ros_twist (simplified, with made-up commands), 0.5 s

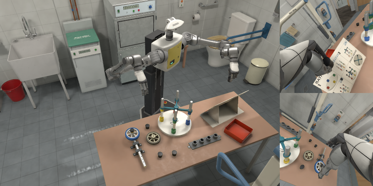R 228 -572 1163, 5 -3 -100, 87 -50 6, 104, tips 9 -10 133, 25 112 135, 7 113 135, -11 113 131. L 658 55 1086, 4 -4 -100, -64 77 -6, 16, tips 15 -26 134, 17 -68 135, 7 -49 68, -11 -47 60. Base. Camera 1053 -1496 2207, -51 55 -66, 75 66 -3

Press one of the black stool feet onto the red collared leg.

right_twist: {linear: {x: 0.000, y: 0.000, z: 0.000}, angular: {x: 0.00, y: 0.00, z: 0.00}}
right_gripper: {position: 0.104}
right_thumb: {thumb_x: 0.000, thumb_y: 0.000, thumb_z: 0.000}
right_index: {index_x: 0.000, index_y: 0.000, index_z: 0.000}
right_middle: {middle_x: 0.000, middle_y: 0.000, middle_z: 0.000}
right_ring: {ring_x: 0.000, ring_y: 0.000, ring_z: 0.000}
left_twist: {linear: {x: -0.159, y: -0.177, z: -0.001}, angular: {x: 0.00, y: 0.00, z: 0.00}}
left_gripper: {position: 0.001}
left_thumb: {thumb_x: 0.000, thumb_y: 0.000, thumb_z: 0.000}
left_index: {index_x: 0.000, index_y: 0.000, index_z: 0.000}
left_middle: {middle_x: 0.000, middle_y: 0.000, middle_z: 0.000}
left_ring: {ring_x: 0.000, ring_y: 0.000, ring_z: 0.000}
cmd_vel: {linear: {x: 0.000, y: 0.000}, angular: {z: 0.000}}
